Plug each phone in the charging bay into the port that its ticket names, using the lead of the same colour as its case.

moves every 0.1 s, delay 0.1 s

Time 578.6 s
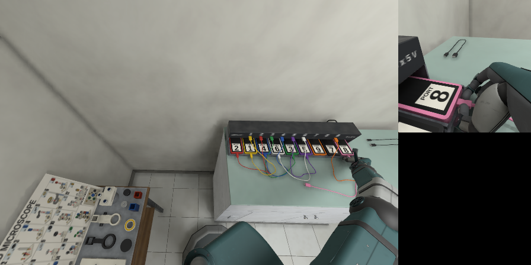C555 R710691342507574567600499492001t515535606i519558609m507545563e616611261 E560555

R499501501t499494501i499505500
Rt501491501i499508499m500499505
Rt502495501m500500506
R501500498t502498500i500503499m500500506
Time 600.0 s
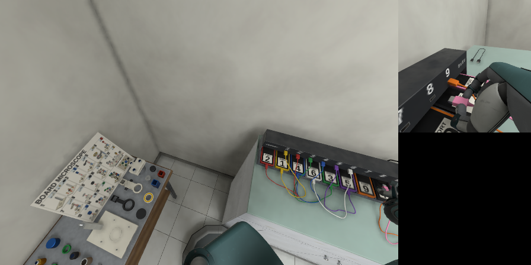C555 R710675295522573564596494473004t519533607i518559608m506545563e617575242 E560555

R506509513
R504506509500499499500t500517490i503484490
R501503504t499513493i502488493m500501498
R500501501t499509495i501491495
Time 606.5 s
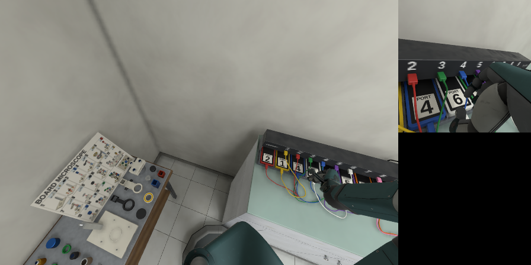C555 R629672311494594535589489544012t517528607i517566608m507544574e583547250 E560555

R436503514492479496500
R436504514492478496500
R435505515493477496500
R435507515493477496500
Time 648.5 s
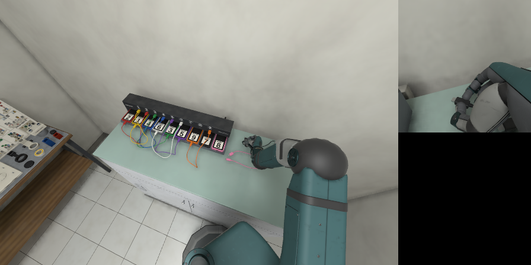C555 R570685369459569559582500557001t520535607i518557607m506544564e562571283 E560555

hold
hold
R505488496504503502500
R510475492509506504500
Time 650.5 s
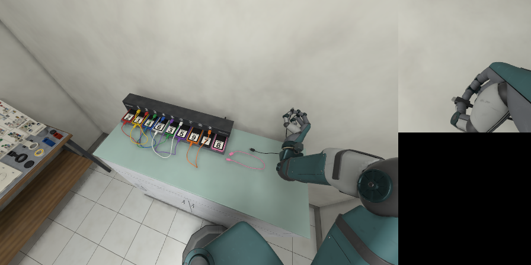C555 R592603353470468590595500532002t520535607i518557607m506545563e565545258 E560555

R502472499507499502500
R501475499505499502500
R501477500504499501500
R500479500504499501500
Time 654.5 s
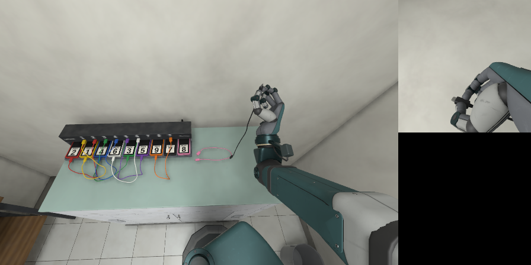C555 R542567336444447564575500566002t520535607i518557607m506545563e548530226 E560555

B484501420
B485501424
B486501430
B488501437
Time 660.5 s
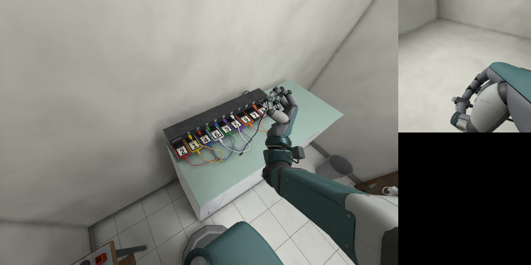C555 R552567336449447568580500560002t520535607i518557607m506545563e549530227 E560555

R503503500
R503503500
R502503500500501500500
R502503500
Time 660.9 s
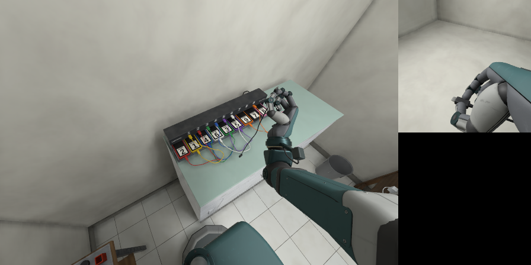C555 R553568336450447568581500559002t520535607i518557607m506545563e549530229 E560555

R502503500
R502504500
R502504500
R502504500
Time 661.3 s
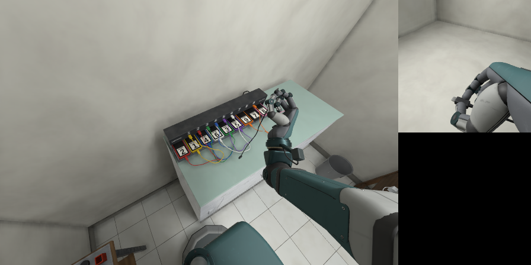C555 R553570336450447569581500559002t520535607i518557607m506545563e550531230 E560555

R503505499500501500500
R504506499
R504507500500501500500
R504508501
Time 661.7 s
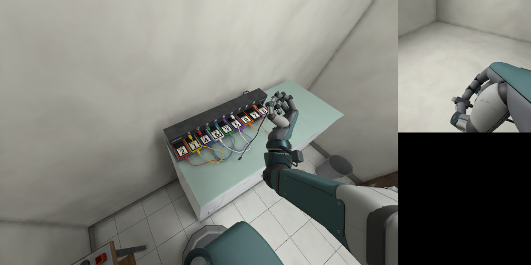C555 R555572336451447569582500558002t520535607i518557607m506545563e550531233 E560555

R505510500500501500500
R508511501500502500500
R514512508499503499500
R520513517498505498500
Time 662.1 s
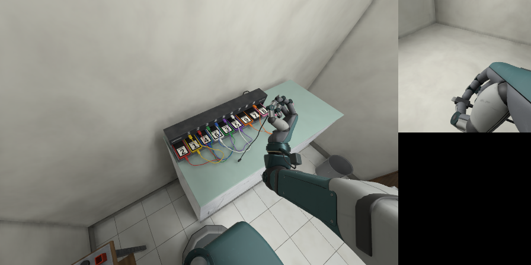C555 R558577336452447570583500556002t520535607i518557607m506545563e551533238 E560555

R527517526496507498500
R534520531495508497500
R537521533495508497500
R538522533494508497500
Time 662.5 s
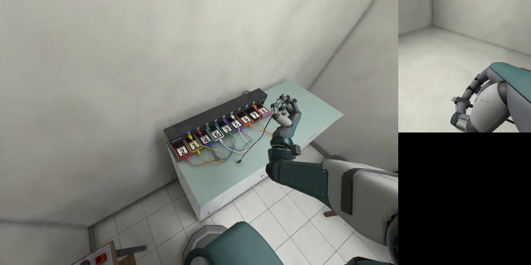C555 R569584348458453577588499548002t520535607i518557607m506545563e556538250 E560555

R536527532492508496500
R532532529489507495500
R527538525486507494500
R522542522483506493500
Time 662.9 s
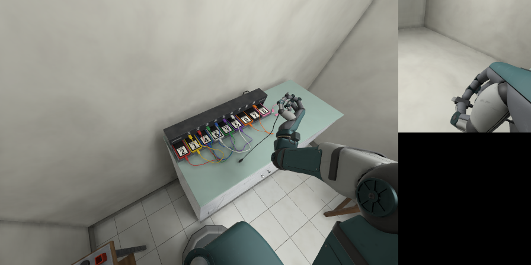C555 R583597362463466587592499538002t520535607i518557607m506545563e562546260 E560555

R519545520482505492500
R518546520481504492500
R518547520481503492500
R518546520481503492500
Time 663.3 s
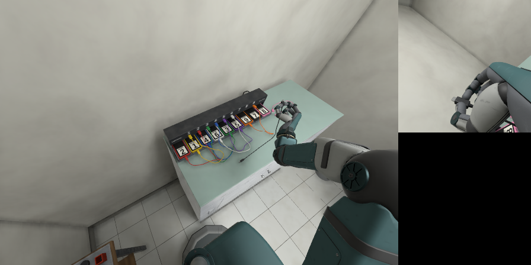C555 R591618371467493594594497533002t520535607i518557607m506545563e566553267 E560555

R517547519480502492500
R517546519480501492500
R517546520481500492500
R517546520481499492500
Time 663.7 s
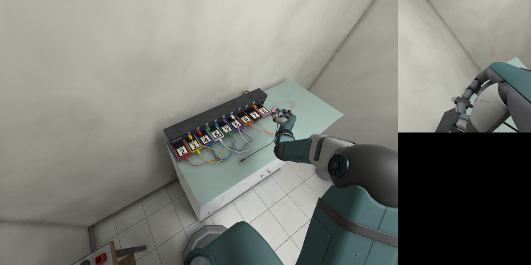C555 R598639380470523593595495532002t520535607i518557607m506545563e570561274 E560555

R517547520481498492500
R516546520481497492500
R514547519480496492500
R512548519480494491500
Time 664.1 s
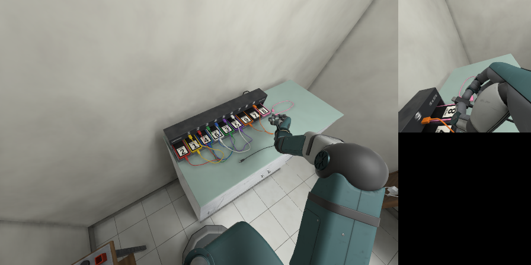C555 R604660388471550582593494537002t520535607i518557607m506545563e574573280 E560555

R510549519481492489500
R508547519482491490500
R503539518486492492500
R499530518490493495500
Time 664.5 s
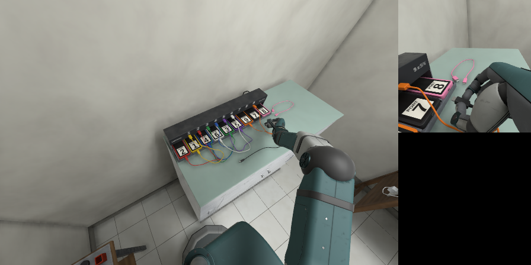C555 R607681396471574561587493549002t520535607i518557607m506545563e576589287 E560555

R495521517495495497500
R493515516
R494510513500498500500
R495506509t500521486i504481487
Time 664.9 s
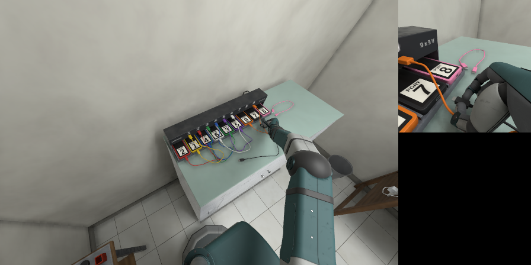C555 R605690403470579554583493555002t520535607i518557607m506545563e575601290 E560555

R497503504
hold
hold
R499499503498498499500
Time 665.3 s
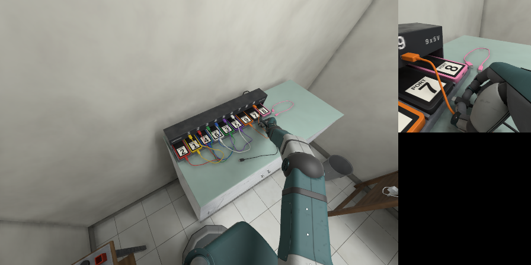C555 R604691405470579554583493556001t520535607i519557607m506545563e575602290 E560555

R497499506495497498500
R496499506
R497499504499499500500
R498499503
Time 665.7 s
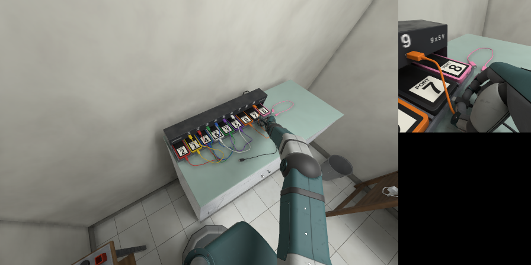C555 R602691407470581550581495559001t520535607i519557607m506545563e574604291 E560555

R498499504500499500500
R498500504
R498501503
hold
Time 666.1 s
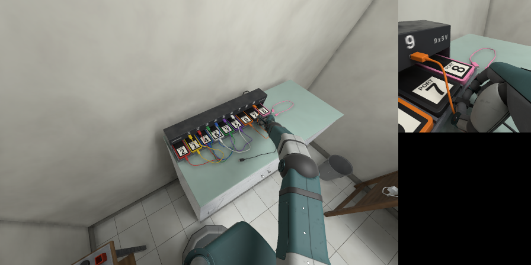C555 R602691408469581549580495559002t519535607i519557607m506545563e573606291 E560555

hold
R502500497
R504499493500501500500
R503499493
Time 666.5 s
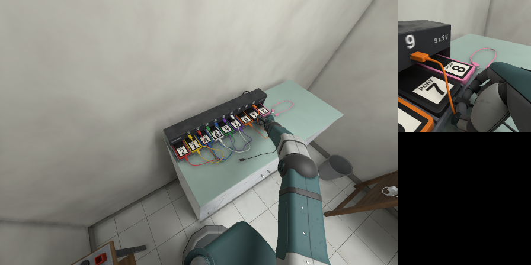C555 R602691407470581549581494559001t519535607i519557608m506545563e574604291 E560555

R501498496500500500500
R499498500
R497500503
R497500504
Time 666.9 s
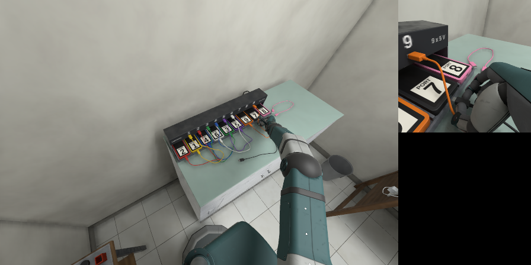C555 R602691406470581550581494559001t519535607i519557608m506545563e574604291 E560555

R498500504500499500500
R498499504
R498500503
hold
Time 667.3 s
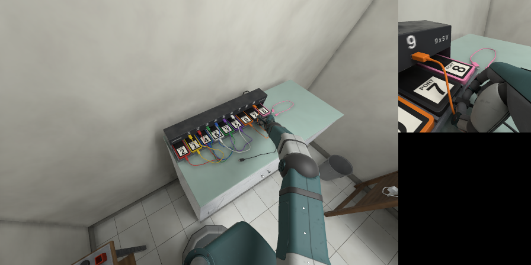C555 R601691408469582549580495559002t519535607i519557608m506545563e573605291 E560555

hold
R497499502
R496499502
hold
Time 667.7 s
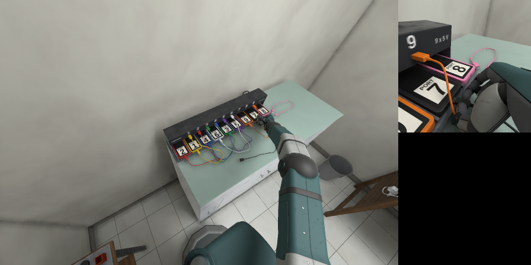C555 R601691408469581549580495559001t518535607i519558608m506545563e573605291 E560555

hold
R495499504500499499500
R494500506
R494500506500499500500
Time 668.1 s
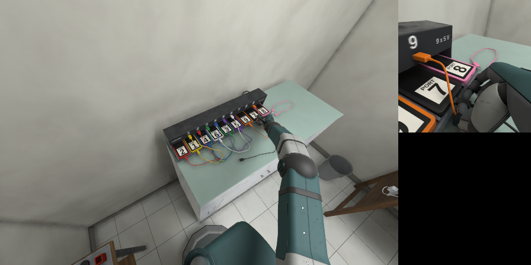C555 R600691409469581549580494560001t516535606i519558608m506545563e572606292 E560555

R494500506
R494500507t504520488i504480487
R493500507
hold
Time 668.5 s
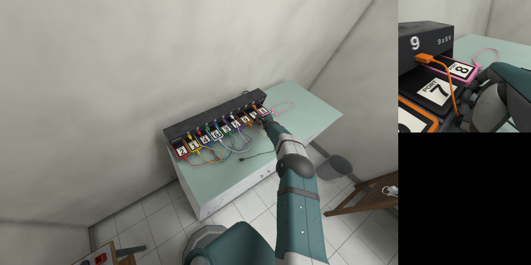C555 R599691410468581549580495560001t514536606i518559609m506545563e572608292 E560555

hold
hold
R498500500
R499500498i505479485
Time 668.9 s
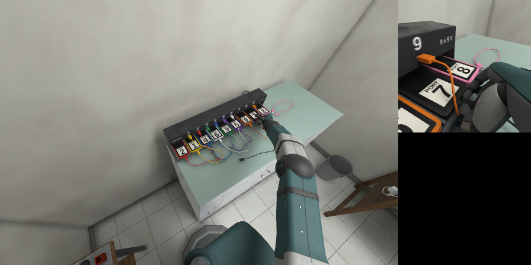C555 R599691410468581549580495560001t514537606i518559609m506545563e572608292 E560555

Rt505513492i503484489m500499502
Rt504502499i501496495m500500506
Rt503494501i499504498m500498508
Rt503492502i499506499m500499508
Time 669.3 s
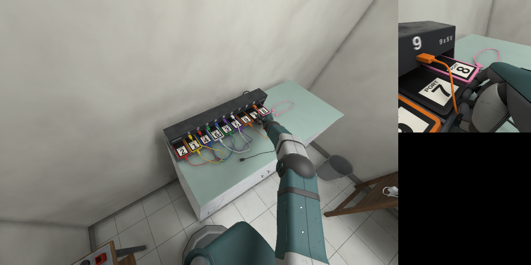C555 R599691410469581549580495560002t517535606i518560607m506544569e572607292 E560555

Rt502492502i499506500m500500502
R501500499500500500500t500497500m500500502
R502500499m500500502
R502500498i500499500
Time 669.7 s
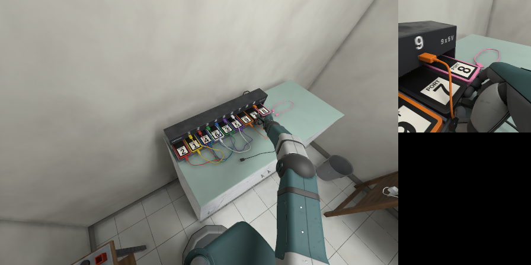C555 R600691409469582549580495560011t518529607i517566607m506543573e573607292 E560555

R503501494500501500500
R505502490
R504502492
hold
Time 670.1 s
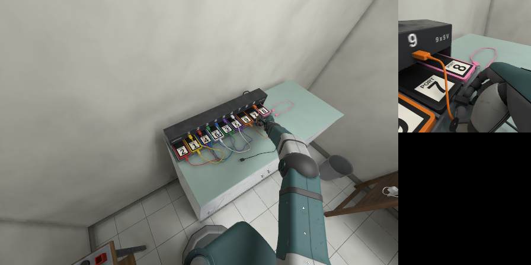C555 R601692407469582549580495559010t518529606i518565607m507543574e573604291 E560555

hold
Rt500505500i500496500
hold
Ri500495500
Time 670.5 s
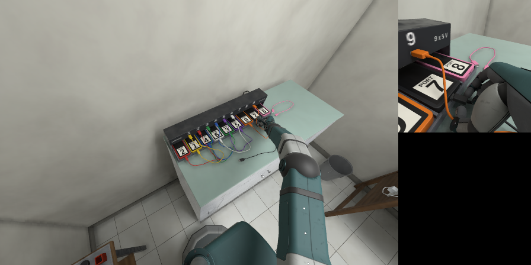C555 R601692406469582549580495559006t518532607i518562608m507543574e573604291 E560555

Rt500502500i500501500
hold
Rt500502500
Rt500502500
Rt500502500
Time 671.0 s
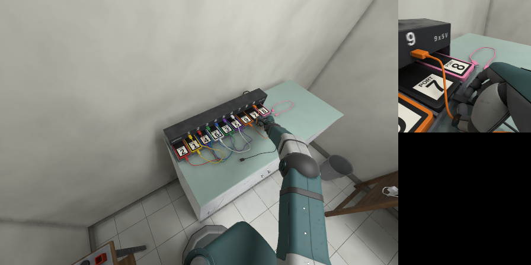C555 R601692406469582549580495559003t517536607i518563608m507543574e573604291 E560555

Rt500502500
hold
hold
Rt500498500
Rt501504496i501493497m500500499
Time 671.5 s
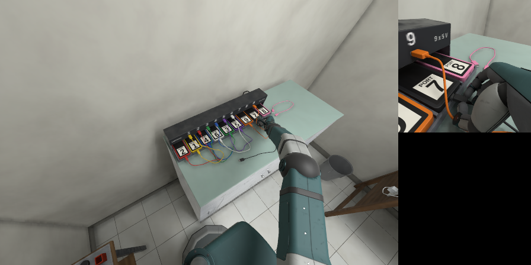C555 R601692406469582549580495559002t517536607i518563608m507543574e573604291 E560555

Rt502512492i503486493m500500497
Rt503518488i504481489
R499499501m500500497
R498499502t502518489m500500497
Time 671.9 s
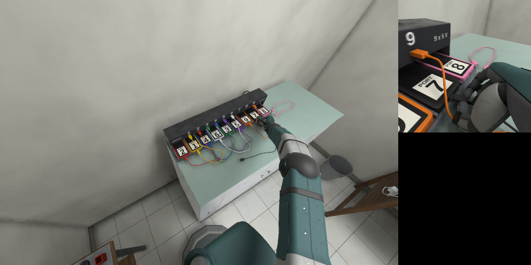C555 R601692407469582549580495559000t518537605i518560607m507543571e573604291 E560555

R498500504m500500497
R497500505i504482489m500500497
R496499505t503518488m500500497
R496499505500499500500
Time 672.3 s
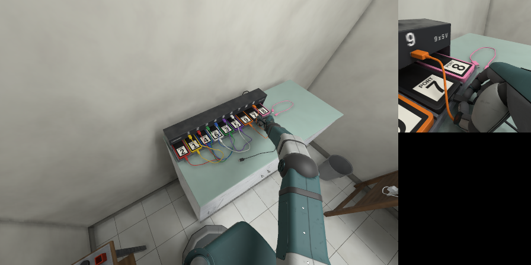C555 R601692408469581549580495559000t516538605i518561607m507544567e573606291 E560555

R495500505m500500497
R495500505
hold
Rm500501498
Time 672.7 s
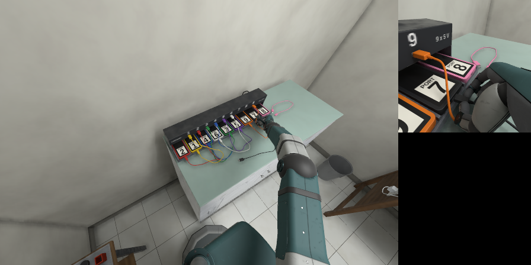C555 R600692408469581549580495559000t516538605i518561607m507544563e572607292 E560555

R496499504500499499500
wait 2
R497499503
R498499501
R499500500500500500500t503511493i503486492m500500503
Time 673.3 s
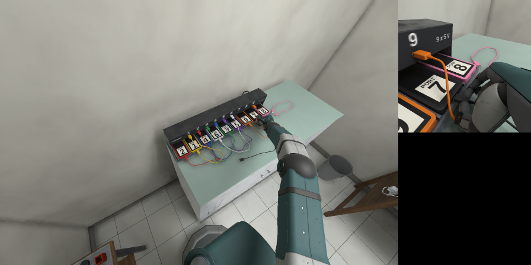C555 R600692408469582549580495560000t516539605i518561607m507545562e573606292 E560555

Rt502499500i501497497m500499506
Rt501491502i499504500m500497508
Rt501489503i499506501m500499508
Rt500489503i498506502m500501506
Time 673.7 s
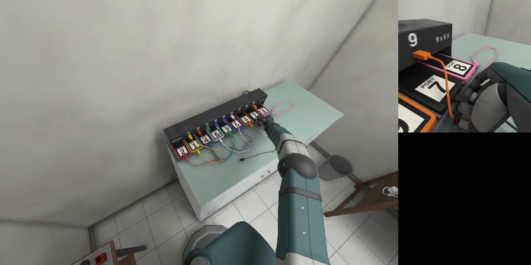C555 R600692408469581549580495559004t517533606i518563607m507542570e573606291 E560555

R501500500t500496500i499503500
Ri500500499
R501499499t500501499i500499500
R503494495
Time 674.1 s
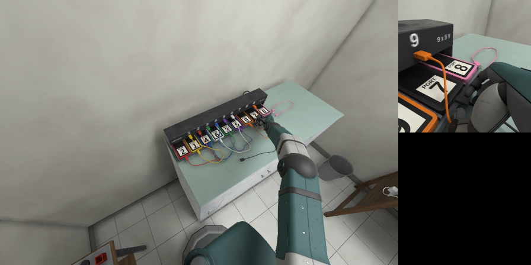C555 R601692408469582549580495559013t518527607i517567607m507544574e573606291 E560555

R505488491500501500500
R507481486500501500500
R508477484500502500500
R508474486
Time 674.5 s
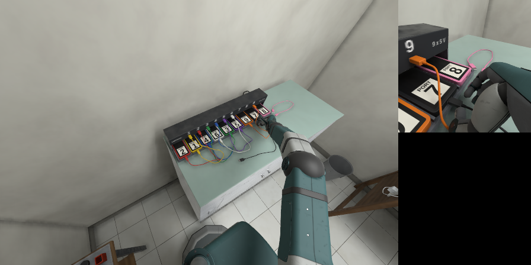C555 R603686404470582550581494558013t518527607i517566608m507544574e574595289 E560555

R507472488500501500500
R506471490500501500500
R505472491
R503477493499501500500
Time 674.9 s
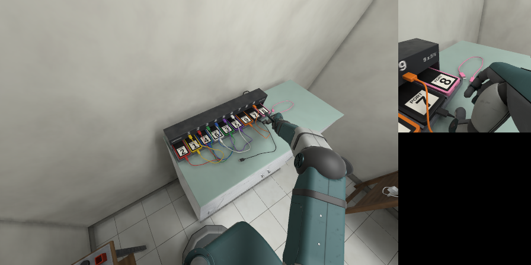C555 R606674399471581551582494556013t518527607i517566608m507544574e575583285 E560555

R502483496
R501491498
hold
hold
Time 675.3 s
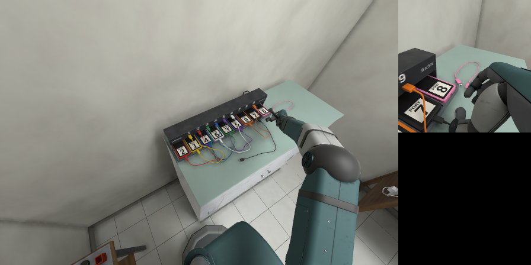C555 R607668397472582550583494556013t518527607i517566608m507544574e574579284 E560555

R500500500
R501500498t499494500i499506500
R505501486497497496500t498486505i498517507
R510502472494494491500t497482512i498519512
R514502458492492487500
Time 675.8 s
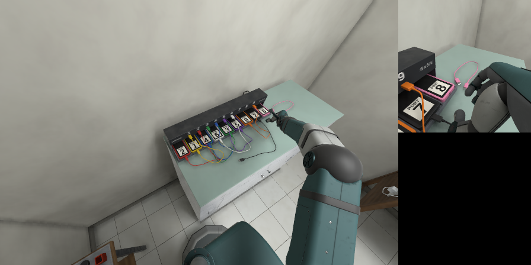C555 R608669393474584547581493558028t516518610i516578613m507544574e575576281 E560555

R517503449490490485500t498493506
R518504446488489484500
R519505445488488484500t500499501
R519505445487488484500t501499500
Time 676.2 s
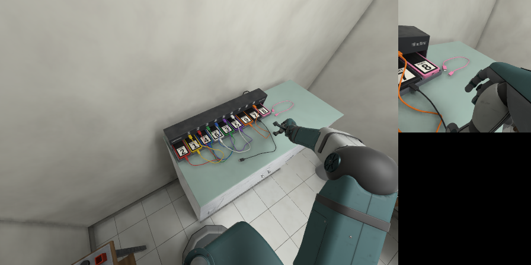C555 R616671371488594531569485571042t514508619i515587620m507544574e578565273 E560555

R519505444487488485500t501499500
R519505444486488486500
R519505444486488486500
R520505445486488487500
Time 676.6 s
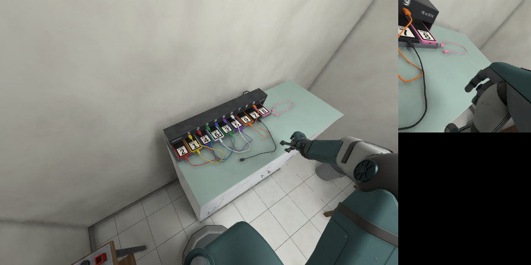C555 R624673347506599513552486584043t515507619i515587620m507544574e581556264 E560555

R520506444486489487500
R520506444486489488500
R520505444486489489500
R520505444485489489500
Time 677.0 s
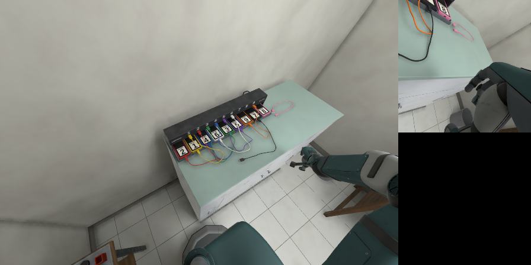C555 R632675323524597496535495593043t515507619i515587620m507544574e583551256 E560555

R520505445486489490500
R517504454488492492500
R513503467491494495500
R508502482
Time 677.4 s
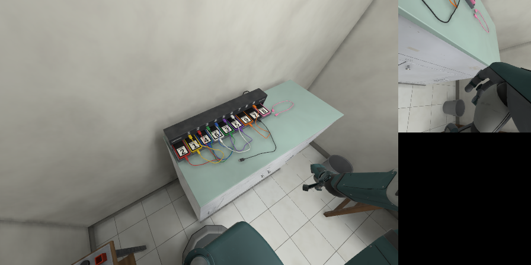C555 R639677303537591483522509597043t515507619i515587620m507544574e586549250 E560555

R504501493498499499500
hold
hold
hold
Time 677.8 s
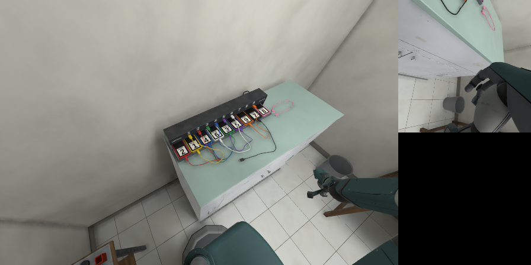C555 R641677299539590481520511597043t515507619i515587620m507544574e587549249 E560555

hold
B495500500
B483500500
B467500500
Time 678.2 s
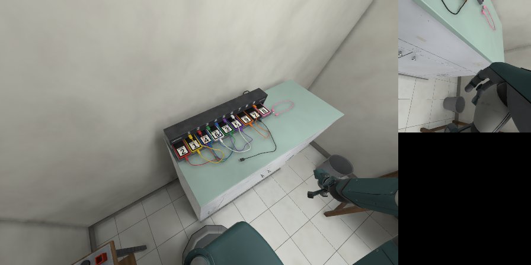C555 R640678299539590481520512597043t515507619i515587620m507544574e585549249 E560555

B455500499
B451500499
B454500499
B465500500
